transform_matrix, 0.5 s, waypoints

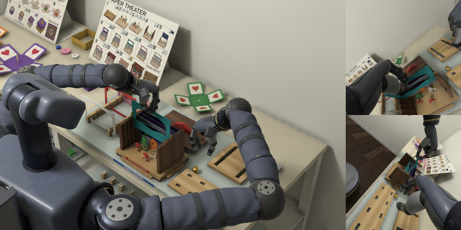R 528 -160 993, 0 0 -100, 13 99 0, 28, tips 15 25 125, 24 68 126, 6 68 125, -10 40 66, -22 39 59. L 557 65 1028, 8 -1 -100, -98 15 -8, 0, tips 15 -41 124, 24 -53 125, 7 -53 125, -10 -43 56, -22 -42 51. Base. Camera -488 -757 2066, 64 45 -62, 57 -82 -1
right matrix: -0.992 0.126 0.004 0.528 0.126 0.992 -0.003 -0.160 -0.004 -0.003 -1.000 0.993; gripper: 0.028; thumb: 0.015 0.025 0.125; index: 0.024 0.068 0.126; middle: 0.006 0.068 0.125; ring: -0.010 0.040 0.066; little: -0.022 0.039 0.059
left matrix: -0.154 -0.985 0.078 0.557 -0.988 0.154 -0.013 0.065 0.001 -0.079 -0.997 1.028; gripper: 0.000; thumb: 0.015 -0.041 0.124; index: 0.024 -0.053 0.125; middle: 0.007 -0.053 0.125; ring: -0.010 -0.043 0.056; little: -0.022 -0.042 0.051
base: 0.000 0.000 0.000

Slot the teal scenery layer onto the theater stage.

right matrix: -0.992 0.126 0.004 0.528 0.126 0.992 -0.003 -0.160 -0.004 -0.002 -1.000 0.993; little: -0.021 0.039 0.059
left matrix: -0.155 -0.984 0.083 0.556 -0.988 0.153 -0.028 0.065 0.015 -0.086 -0.996 0.970; gripper: 0.001; thumb: 0.016 -0.054 0.119; index: 0.022 -0.047 0.123; middle: 0.006 -0.045 0.121; ring: -0.011 -0.042 0.056
